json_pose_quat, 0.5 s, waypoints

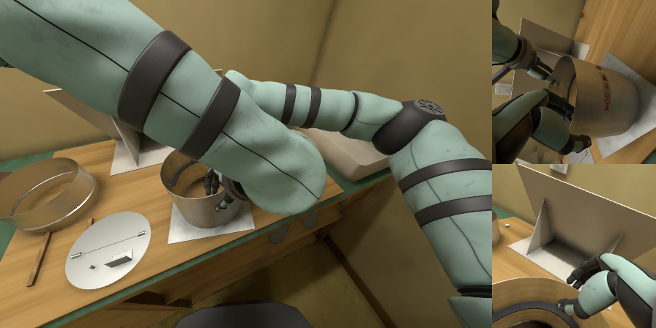R 530 106 155, -15 40 -90, 94 35 0, 25, tips 13 20 105, 18 58 106, 3 58 105. L 363 39 154, -15 39 -91, -94 -35 1, 27, tips 12 -20 105, 17 -59 105, 3 -59 105. Base. Head -4 36. Camera 187 -6 448, 67 -5 -74, -7 -100 1
{"right": {"position": [0.530, 0.106, 0.155], "rotation": [0.179, -0.555, -0.803, -0.126], "gripper": 0.025, "thumb": [0.013, 0.020, 0.105], "index": [0.018, 0.058, 0.106], "middle": [0.003, 0.058, 0.105]}, "left": {"position": [0.363, 0.039, 0.154], "rotation": [0.121, -0.801, 0.558, 0.180], "gripper": 0.027, "thumb": [0.012, -0.020, 0.105], "index": [0.017, -0.059, 0.105], "middle": [0.003, -0.059, 0.105]}, "base": [0.000, 0.000, 0.000], "head": [-0.067, 0.628]}

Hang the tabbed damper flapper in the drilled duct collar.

{"right": {"position": [0.531, 0.105, 0.204], "thumb": [0.013, 0.020, 0.104]}, "left": {"position": [0.360, 0.042, 0.199], "gripper": 0.026, "index": [0.017, -0.060, 0.105]}}
